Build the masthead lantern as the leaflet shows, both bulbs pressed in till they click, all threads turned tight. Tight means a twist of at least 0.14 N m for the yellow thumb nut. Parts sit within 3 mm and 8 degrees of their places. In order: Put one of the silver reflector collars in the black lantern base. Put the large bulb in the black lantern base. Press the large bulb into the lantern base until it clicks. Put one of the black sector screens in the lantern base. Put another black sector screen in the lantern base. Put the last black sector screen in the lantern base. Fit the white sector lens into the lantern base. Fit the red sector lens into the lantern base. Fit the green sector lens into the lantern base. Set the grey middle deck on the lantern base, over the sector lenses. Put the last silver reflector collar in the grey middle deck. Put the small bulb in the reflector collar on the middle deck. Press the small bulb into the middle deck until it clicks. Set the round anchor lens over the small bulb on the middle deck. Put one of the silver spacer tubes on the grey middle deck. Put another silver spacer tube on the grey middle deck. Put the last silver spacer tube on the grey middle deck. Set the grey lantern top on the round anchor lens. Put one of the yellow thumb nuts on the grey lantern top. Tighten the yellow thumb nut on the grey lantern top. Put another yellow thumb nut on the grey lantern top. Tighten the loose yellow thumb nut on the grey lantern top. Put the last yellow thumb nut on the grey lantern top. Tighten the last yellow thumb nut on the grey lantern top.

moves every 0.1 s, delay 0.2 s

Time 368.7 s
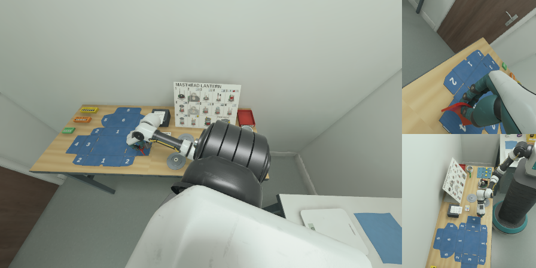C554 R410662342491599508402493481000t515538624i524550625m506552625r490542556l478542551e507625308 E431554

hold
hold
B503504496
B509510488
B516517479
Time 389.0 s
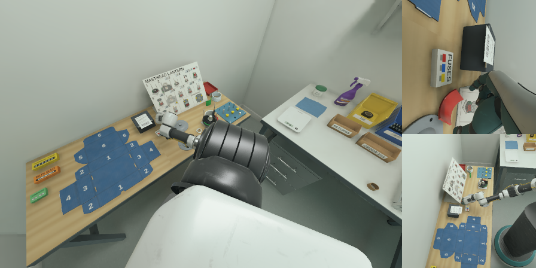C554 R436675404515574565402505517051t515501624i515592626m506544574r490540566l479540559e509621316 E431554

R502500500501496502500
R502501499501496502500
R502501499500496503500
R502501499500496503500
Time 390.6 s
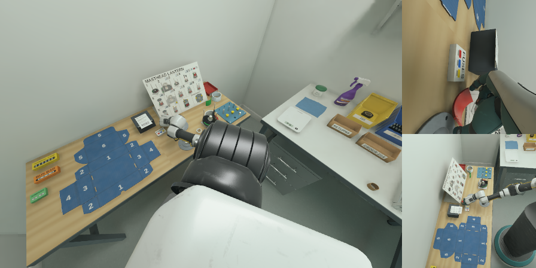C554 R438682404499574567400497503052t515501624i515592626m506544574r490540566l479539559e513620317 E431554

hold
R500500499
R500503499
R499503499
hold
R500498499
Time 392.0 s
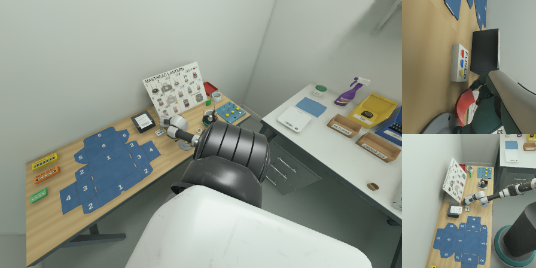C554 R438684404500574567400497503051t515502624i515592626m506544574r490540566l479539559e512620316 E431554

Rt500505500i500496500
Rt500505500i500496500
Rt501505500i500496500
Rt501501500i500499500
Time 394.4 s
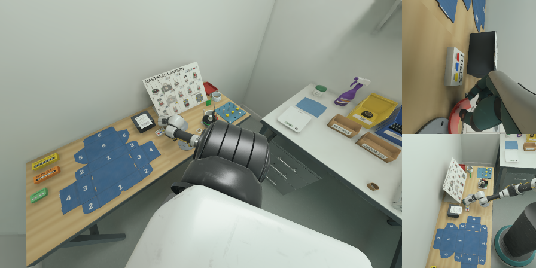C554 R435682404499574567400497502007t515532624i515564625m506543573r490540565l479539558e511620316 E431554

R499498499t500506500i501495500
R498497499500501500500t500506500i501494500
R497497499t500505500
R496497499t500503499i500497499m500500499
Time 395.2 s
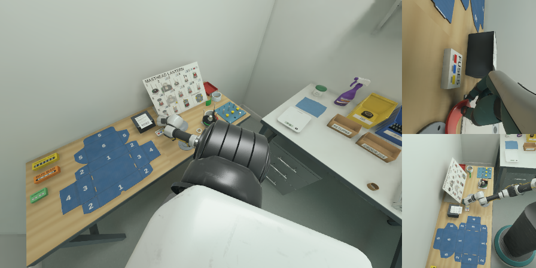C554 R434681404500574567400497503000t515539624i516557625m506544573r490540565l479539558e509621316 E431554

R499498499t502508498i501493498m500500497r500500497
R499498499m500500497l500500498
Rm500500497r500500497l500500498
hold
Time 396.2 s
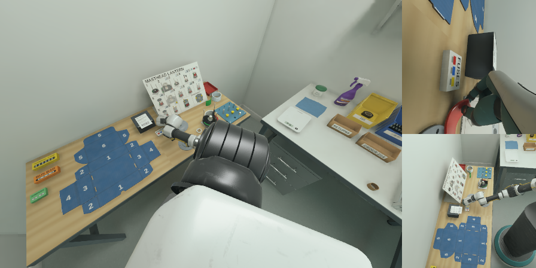C554 R433681404500574567400497503000t515540624i516557625m507544565r490541557l479540552e508621316 E431554

R500480499t502512496r500501499
R500479498r500502499
R501479499
R500480499
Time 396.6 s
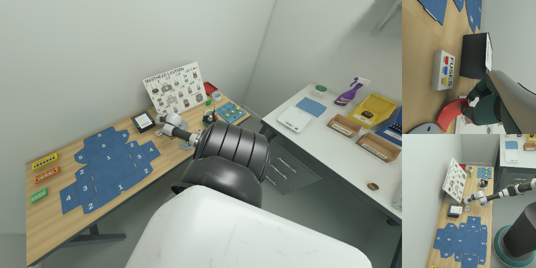C554 R433676404500574567400497503000t517541624i516555625m507545563r490542556l478541551e511620317 E431554

R500488499
hold
hold
R501498497496506501500t499511496
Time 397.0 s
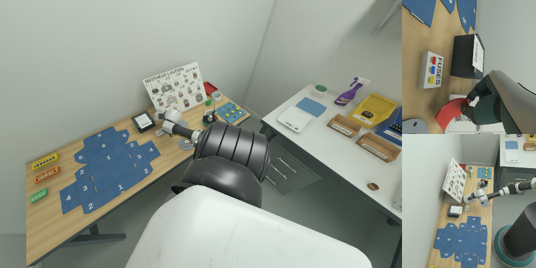C554 R433670404500574567400497503000t517541624i516555625m507545563r490543556l478541551e514618319 E431554

R503498495491512501500
R506498492486520503500
R508499491482525505500
R510499490480529508500
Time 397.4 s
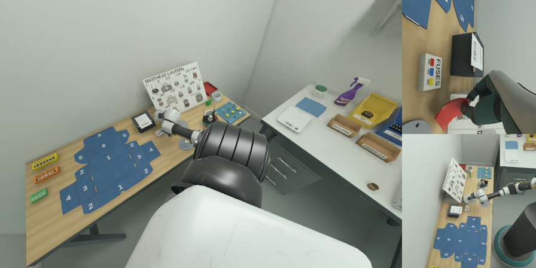C554 R434670403504578563401496511000t517541624i516555625m507545563r490543556l478541551e514619319 E431554

R511499490480531510500
R512499490481532512500
R512500490482532514500
R513500489484532516500
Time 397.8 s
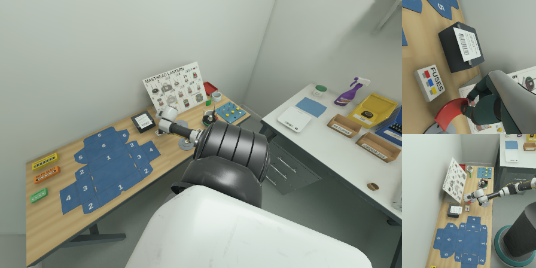C554 R438671399514592537412494548000t517541624i516555625m507545563r490543556l478541551e513618319 E431554

R514500488485532519500
R515501488488532520500
R515501487490532521500t498511496i502489496
R514502486492533522500
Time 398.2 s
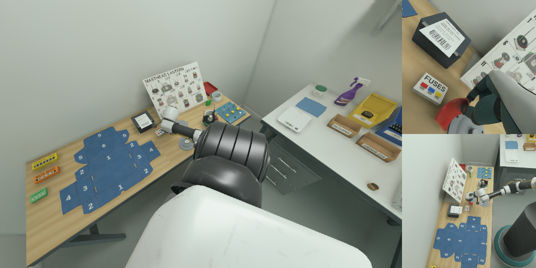C554 R443672394503599510443493582000t517541624i516555625m507545563r490543556l478541551e519617320 E431554

R514501486495533523500
R514502485497533524500
R514503484500532524500
R514503484502532523500
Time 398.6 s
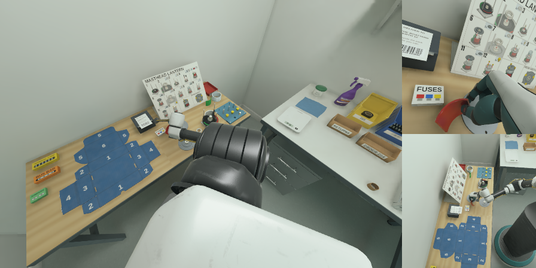C554 R447673389476597504486492599000t516541624i516555625m507545563r490543556l478541551e529617316 E431554

R513503484505532522500
R511504484507530521500
R509505485507526518500
R506508489506520512500
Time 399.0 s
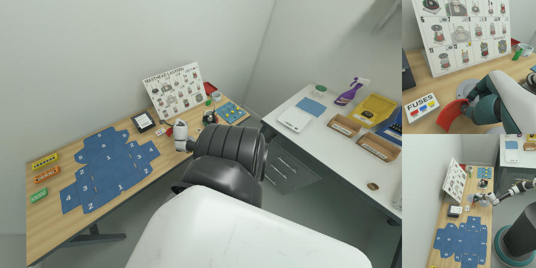C554 R452674384452585523532493595000t516541624i516555625m507545563r490543556l478541551e534621307 E431554

R503509494504512508500
R501507497502506504500
hold
hold
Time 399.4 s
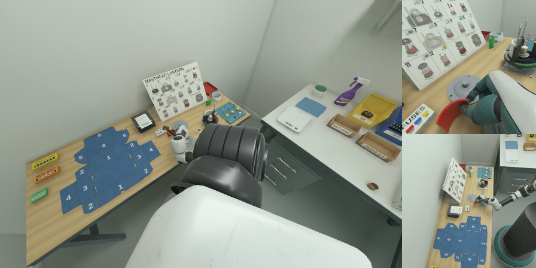C554 R455677380447573544558494581000t516541624i516555625m507545563r490543556l478541551e531626297 E431554

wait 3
R499499500
hold
R498499500
hold
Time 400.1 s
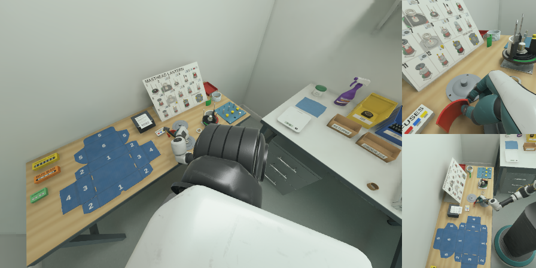C554 R455678380447572545560494580000t516541624i516555625m507545563r490543556l478541551e531626296 E431554

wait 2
R500498499500501500500
R500499499499502502500
R499499499499503503500
R499499499499503503500
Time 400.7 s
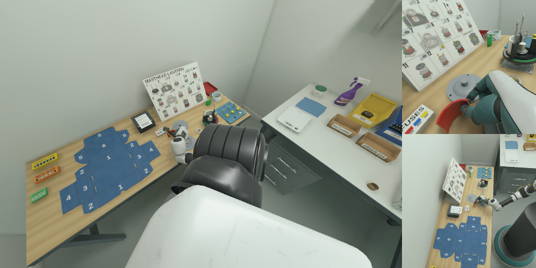C554 R455678380447572545560494580000t516541624i516555625m507545563r490543556l478541551e530626296 E431554

R499498499499503503500
R499499499498503503500
R499499499499503503500
R500499500499504504500
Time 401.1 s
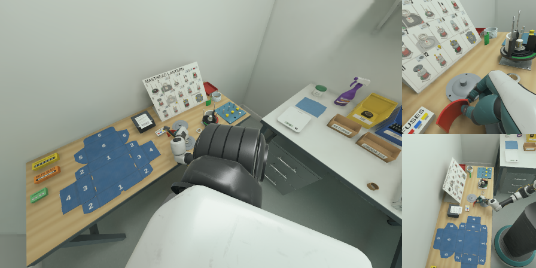C554 R455678380446570546563498577000t516541624i516555625m507545563r490543556l478541551e530627296 E431554

hold
hold
hold
hold
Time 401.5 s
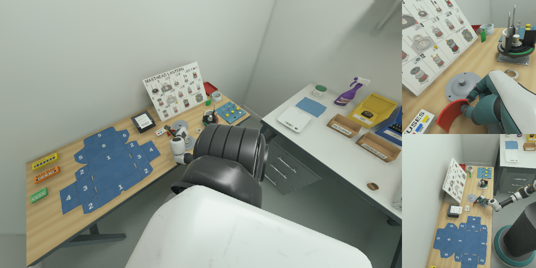C554 R455678380444568548567502574000t516541624i516555625m507545563r490543556l478541551e529627296 E431554

hold
R499499499
R499501499
R499503499
R499505499
R499505499
R499505499
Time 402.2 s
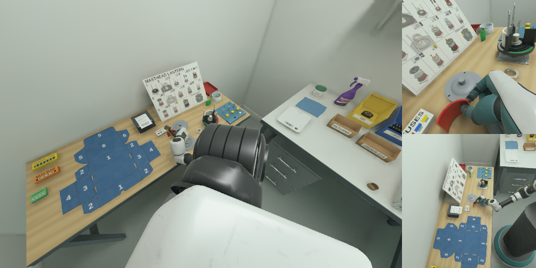C554 R455679380445568548567502574000t516541624i516555625m507545563r490543556l478541551e529627296 E431554

R499504500
R500498499
hold
R499498500
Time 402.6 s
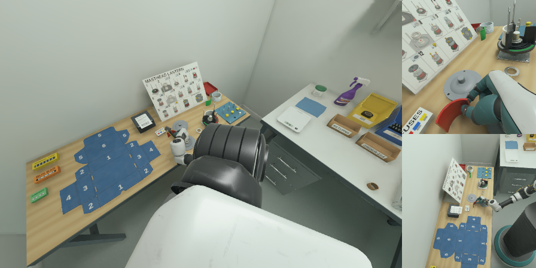C554 R455680380444568548567502575000t516541624i516555625m507545563r490543556l478541551e528627296 E431554

hold
hold
hold
Rt500507497i501493497
Rt500502499i500498499
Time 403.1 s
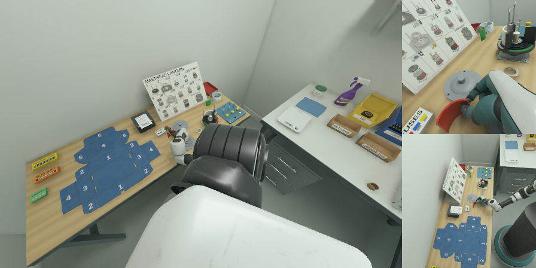C554 R455680380445568548567502574000t515541624i516555625m507545563r490543556l478541551e528627296 E431554

Rt500499500i500502500
Rt500497500i500504500
Rt500492500i499507500m500500501r500499501l500500501
Rt500490500i499508500m500498504r500498504l500499503
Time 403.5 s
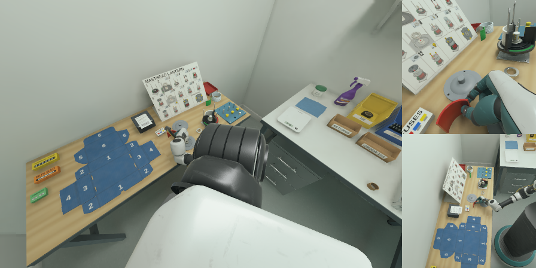C554 R455680380445568548567502574000t515539624i516557625m507545563r490543556l478541551e528627296 E431554

Rt500493500i499504500m500497506r500499503l501497504
Rm500499504r500498506l501498505
Rm500500503r500500504
Rr500500504
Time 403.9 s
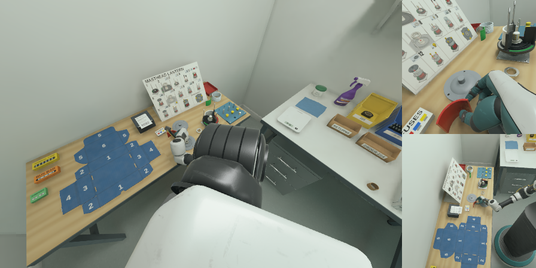C554 R455680380445568548567502574009t515530624i515564625m507543567r490542559l479539554e528627296 E431554

Rm500500502r500500502l500500502
Rm500500502r500500502
Ri500500501m499500502l500500502
Rm499500502r500499502
Rm500500502
Rm500500502
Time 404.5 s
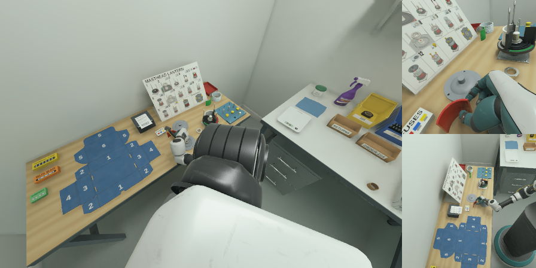C554 R455680380445568548567502574009t515530624i515565626m506543571r490541565l478539559e528627296 E431554

Rm500500502
Rm500501502
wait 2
R500492499
R500484499
R499473500
R499466500
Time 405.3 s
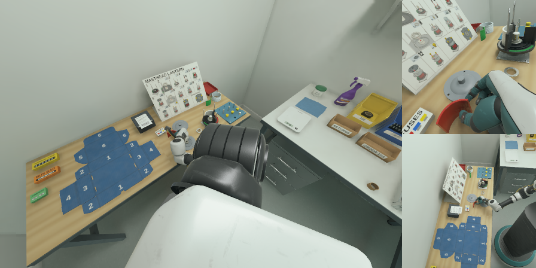C554 R455679380445568548567502574009t515530624i515564626m506544574r490540566l478539559e529627296 E431554

R499465500
R499471499
R499481499
hold
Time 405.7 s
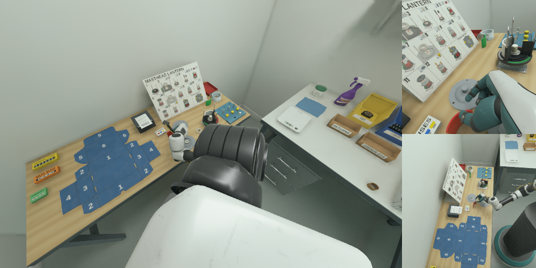C554 R455667380444568547567502575009t515530624i515564626m506544574r490540566l478539559e533625299 E431554

hold
hold
Ri500501500
Rt500493502i500509502m499500507
Rt499480503i500523502m499506525
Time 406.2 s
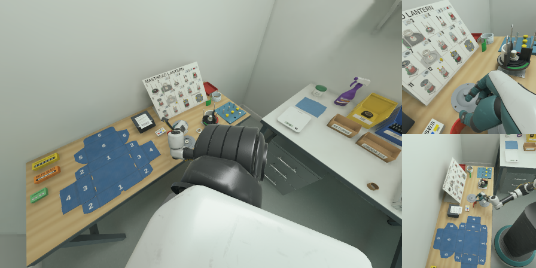C554 R455663380445568547567502574009t515530624i515564626m506544574r490540566l478539559e534624300 E431554

Rt500467500i506533499m498531544
Rt500467497i505529497m502555541
Rt501478496i504519496m501549522
Ri504508498m499532504
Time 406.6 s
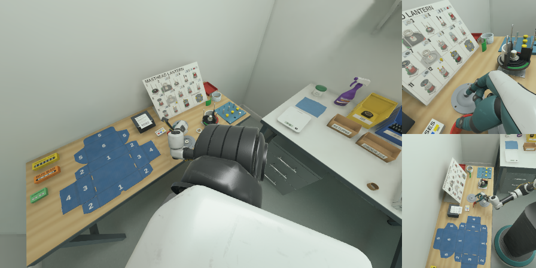C554 R455663380445568548567502574044t514510627i519587628m506551603r490540566l478539559e534624300 E431554

Ri502503499m500514499
hold
hold
R498498500497495496500t500510501i500494500m500493500
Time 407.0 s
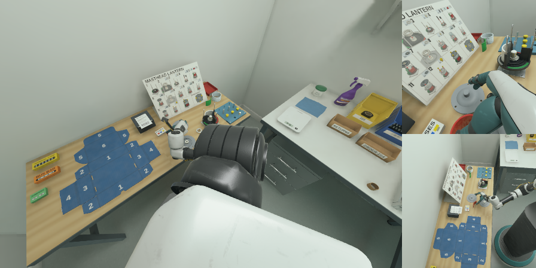C554 R455663380445568548567502574096t515488623i524606624m506604625r490540566l478539559e534624300 E431554

R496498502493489491500t500518501i500489500m500487500
R493497504491482485500t500516501i500488500m500487500
R491498505490477480500t499514500i500488500m500488500
R488498504490474476500t499514500i500487500m500488500
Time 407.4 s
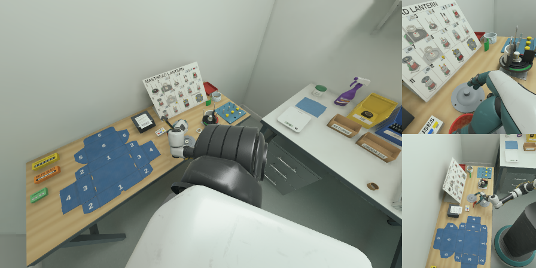C554 R454663381445573541562502579085t516498624i523597625m506599625r490540566l478539559e535622303 E431554

R487498504492472473500t500513500i500488500m500488500
R487499503495471472500t500511500i500488500m500488500
R487499502498471472500t500509500i500488500m500488500
R487500501501472473500t500508500i500488500m500488500
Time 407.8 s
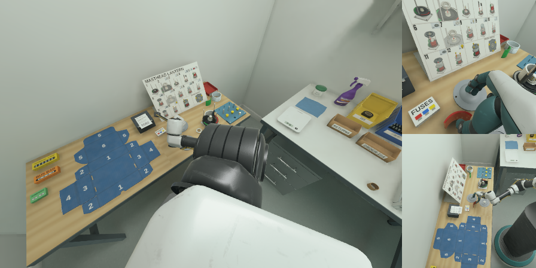C554 R451664381462591514532499595051t515516624i523581625m506583625r490540566l478539559e533618312 E431554

R488500501503472474500t500498500i500499500m500498500
R490500500504477478500t501504499i500498499m500498499r500500499l500500499
R493499500505483485500t500503500i500497500m500495500r499500500l501500500
R496499499503490492500t500503500m500496500
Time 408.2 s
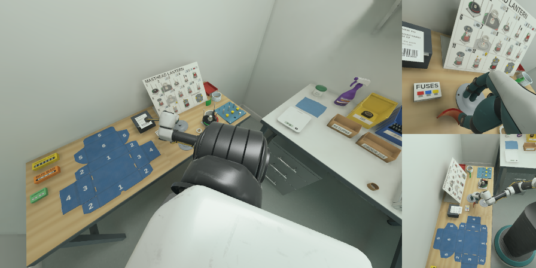C554 R448665382495600504492495600030t515524624i523568625m506570625r490540566l478539559e523620314 E431554

Rt500503500m500496500l500500501
Rt500503500m500499500
Rt500502500m500499500
Rt500503499i500497499m500498499r501500499l501500499
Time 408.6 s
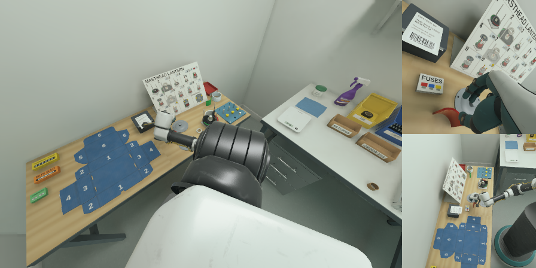C554 R446665382508599509475494597024t515527624i523566625m506566625r490540566l479539559e518622313 E431554

R499505499t500501500i500498500m500499500r501500500l501500500
R499516498t500499500i501500500
R499524498501501499500t500498501
R499526499i500501500
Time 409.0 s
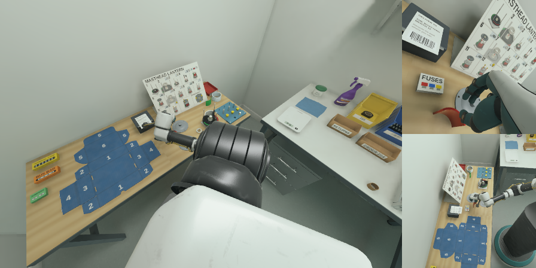C554 R446666382508599509475494597019t515530624i523563625m506564625r490540566l479539559e518622312 E431554

R499520499
R500510499
hold
hold
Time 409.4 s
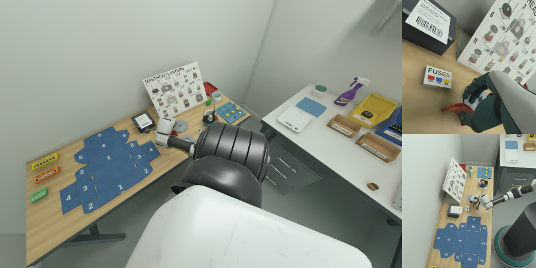C554 R446676382509599509476493597021t515528625i524565625m506565625r491540566l479539560e515625308 E431554

hold
Rt500506500i500495500m500496500
hold
Rt500506500i500495500m500496500
Rt500505500i500495500m500496500
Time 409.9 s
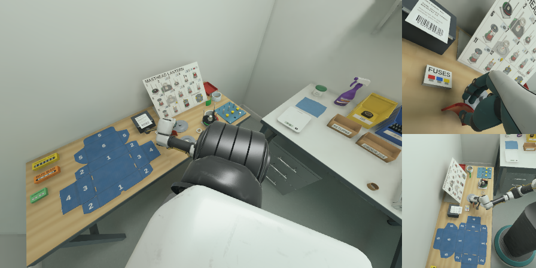C554 R446676382509599509476493597016t515531625i524562625m506562625r491540566l479539560e515625308 E431554

Rt500505500i500495500m500496500
Rt500505500i500495500m500496500
Rt500505500i500495500m500495500
Ri500495500m500495500
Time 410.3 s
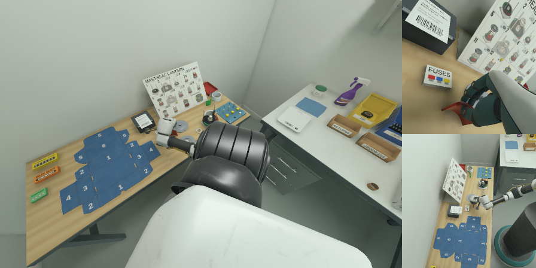C554 R446676382509599509476493597004t515538625i524556626m506557625r491540566l479539560e515625308 E431554

Rt500504498i499498499m500499499
Rt501510496i499497498m500498498r500500498l500500499
Rt501516494i498495497m500496497r500500497l500500497
Rt501516494i498493497m500494497l501500497
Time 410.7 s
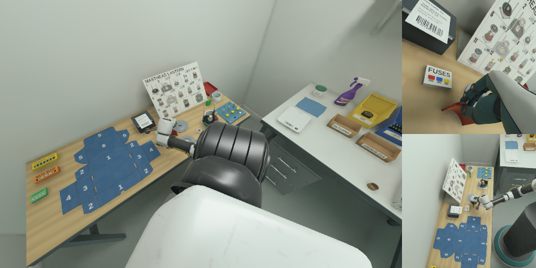C554 R446676382509599509476493597001t515539625i524553626m506555625r491540566l479539560e515625308 E431554

Ri498492497r500500497l501501497
R500496499t502514495m499494497r500500497l501501497
R500493499
R500490499r499500497l500500498
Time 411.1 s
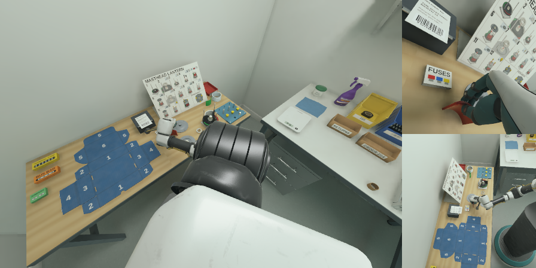C554 R446676382509599509476493597000t515541624i523554625m507555625r491540562l479539556e515625308 E431554

R499490499
R499492499r500501497l500500498
hold
hold
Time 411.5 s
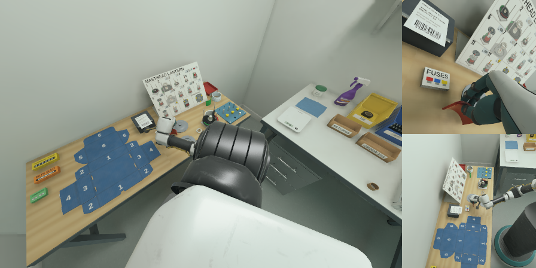C554 R446673382509599509476493597000t515541624i524554625m506555625r490540559l479540553e516624309 E431554

Rr499501499l500501499
hold
R503494502
R509487508r500501499l500501499
R518481517
R528479527500502501500
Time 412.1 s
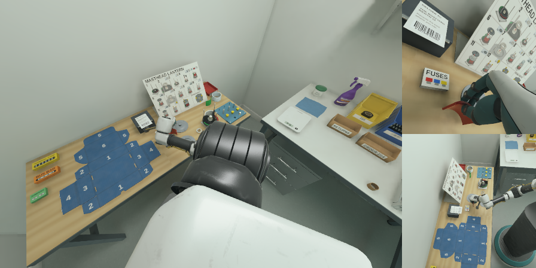C554 R447672382509599509476493597000t515541624i524554625m506555625r490541557l478541552e516624309 E431554

R535481536500505501500
R538487541500508500500
R539493543500510500500
R538496543500510500500
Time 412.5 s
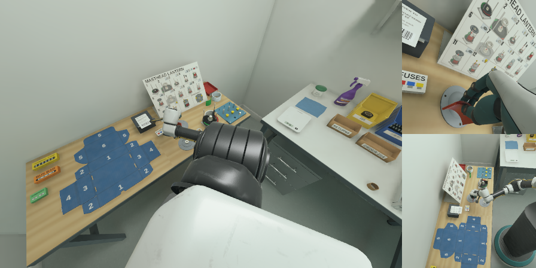C554 R456665392508599509479493597000t515541624i524554625m506555625r490542556l478542551e527615320 E431554

R538497544501511500500
R538498544501511500500
R538498544501511500500
R539497544500511500500
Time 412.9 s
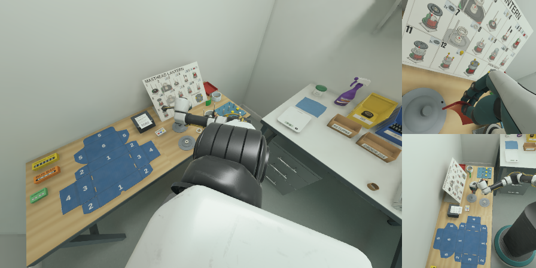C554 R472664410509599508493493599000t515541624i524554625m506555625r490542556l478542551e532604330 E431554

R541497541500512500500
R544495537501515499500
R548494528501519499500
R553491518501524499500
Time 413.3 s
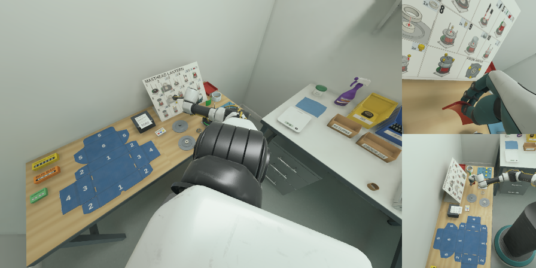C554 R488664428510599506508493599000t515541624i524554625m506555625r490542556l478542551e529599335 E431554

R556489508501528500500
R558487499501530500500
R558487493500532499500
R558487488500534499500
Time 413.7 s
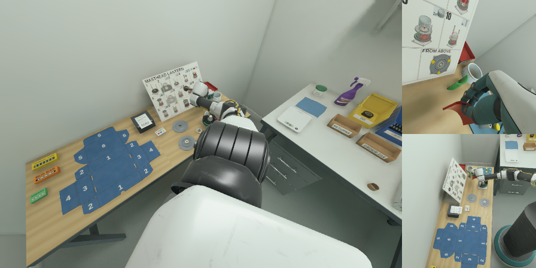C554 R508661436511599503539493592000t515541624i524554625m506555625r490542556l478542551e527596339 E431554

R550490479500535499500
R540494468500537499500
R524501456499538499500
R510506448499536499500
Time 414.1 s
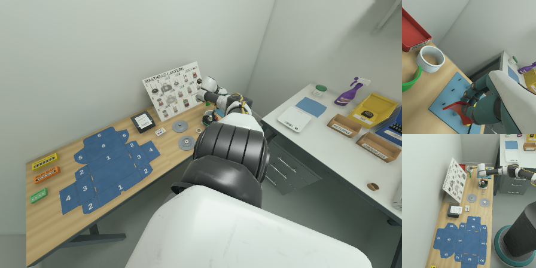C554 R531658433512599498576492565000t515541624i524554625m506555625r490542556l478542551e531589341 E431554

R494508450499530499500
R480508462499521500500
R470507477499512501500
R467505490
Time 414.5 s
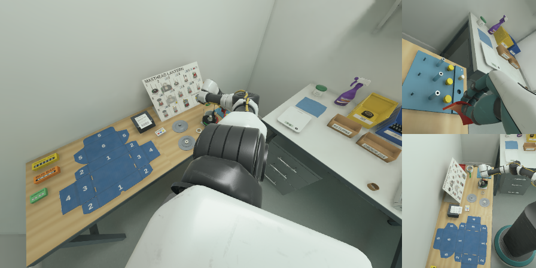C554 R537660415511599493597491523000t515541624i524554625m506555625r490542556l478542551e536586340 E431554

R474503496
R485500498
hold
hold
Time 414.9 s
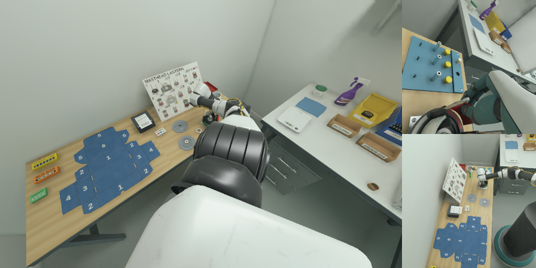C554 R526663410509599491599492512000t515541624i524554625m506555625r490542556l478542551e529595338 E431554

R501498498
hold
R500497498502499500500
R500497497503499500500
